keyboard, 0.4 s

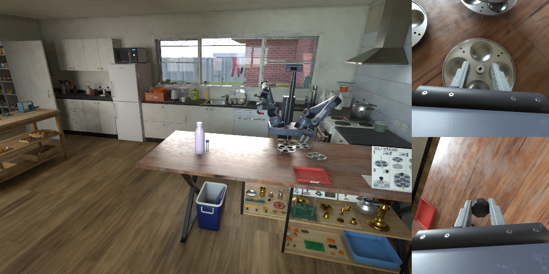R 530 535 2214, -34 80 -50, -32 39 86, 30. L 992 829 2144, -57 74 -36, -53 0 85, 40. Base. Camera 894, 0 34 94, 100 0 0

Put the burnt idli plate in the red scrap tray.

R> x30 L> a31 r64 s23 e3 z8
